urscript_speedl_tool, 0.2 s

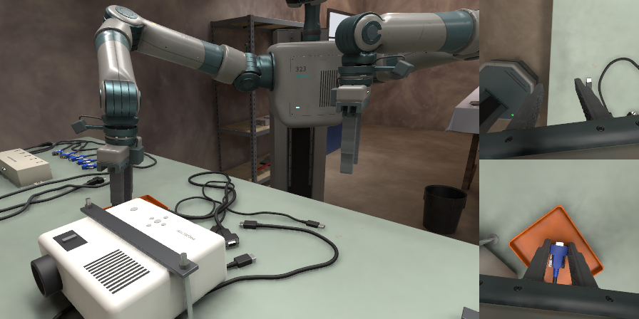R -286 315 635, -14 99 1, 5 0 100, 33. L 231 213 621, 0 100 0, -47 0 -88, 60. Camera 1137, -1 30 95, 100 4 0

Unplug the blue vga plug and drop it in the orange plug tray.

speedl(in_tool([0.000, 0.000, 0.000, 0.00, 0.00, 0.00]), a=5) # right
rq_move(255) # right
speedl(in_tool([-0.052, 0.079, 0.055, 0.00, 0.00, 0.08]), a=5) # left
rq_move(171) # left
